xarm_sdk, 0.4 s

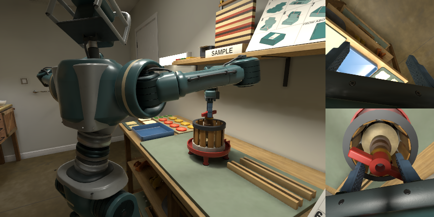R 486 -263 254, -1 0 -100, 91 41 -1, 60. L 302 359 353, 0 0 -100, 0 100 0, 110. Base. Camera -351 -561 461, 80 56 -20, 57 -82 -2
right.set_servo_cartesian([486.5, -262.5, 253.7, -179.6, -0.1, 114.3])
right.set_gripper_position(464)
left.set_servo_cartesian([302.1, 358.6, 353.4, -179.9, 0.0, -179.9])
left.set_gripper_position(850)
base.move(0.0, 0.0, 0.0)

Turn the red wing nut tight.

right.set_servo_cartesian([486.8, -262.0, 253.0, -179.9, -0.1, 71.7])
left.set_servo_cartesian([301.8, 358.7, 353.3, -179.9, 0.0, -179.9])
base.move(0.0, 0.1, 0.0)
